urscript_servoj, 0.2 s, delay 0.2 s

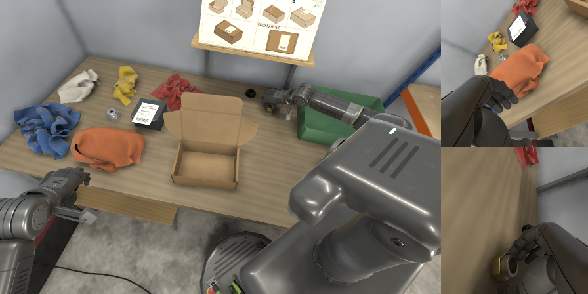R joints 70 72 -69 93 63 -41 -8, 582 -451 27, 25 -33 -91, 87 49 6, 43, tips 15 15 124, 21 73 125, 4 74 125, -13 74 122, -27 77 109. L joints 80 80 -56 110 83 -66 -9, 500 381 173, 18 19 -97, -82 57 -4, 56, tips 15 -11 124, 21 -82 125, 4 -82 125, -12 -83 121, -28 -85 109. Torso joints 197. Base. Camera 135 191 734, 44 -35 -83, -55 -83 6
servoj([1.2136, 1.2611, -1.1988, 1.6151, 1.0917, -0.7125, -0.1446]) # right
rq_move(140) # right
set_thumb([0.015, 0.015, 0.124]) # right
set_index([0.021, 0.073, 0.125]) # right
set_middle([0.004, 0.074, 0.125]) # right
set_ring([-0.013, 0.074, 0.122]) # right
set_little([-0.027, 0.077, 0.109]) # right
servoj([1.3925, 1.3927, -0.9738, 1.9272, 1.4457, -1.1467, -0.1540]) # left
rq_move(107) # left
set_thumb([0.015, -0.011, 0.124]) # left
set_index([0.021, -0.082, 0.125]) # left
set_middle([0.004, -0.082, 0.125]) # left
set_ring([-0.012, -0.083, 0.121]) # left
set_little([-0.028, -0.085, 0.109]) # left
set_torso([0.197])
set_base([0.000, 0.000, 0.0000])

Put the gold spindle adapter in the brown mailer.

servoj([1.1970, 1.2562, -1.2031, 1.6080, 1.0791, -0.6930, -0.1372]) # right
rq_move(194) # right
set_thumb([0.015, 0.020, 0.124]) # right
set_index([0.021, 0.067, 0.125]) # right
set_middle([0.004, 0.068, 0.125]) # right
set_ring([-0.013, 0.063, 0.122]) # right
set_little([-0.027, 0.066, 0.109]) # right
rq_move(106) # left
set_thumb([0.015, -0.012, 0.124]) # left
set_index([0.021, -0.081, 0.125]) # left
set_middle([0.004, -0.081, 0.125]) # left
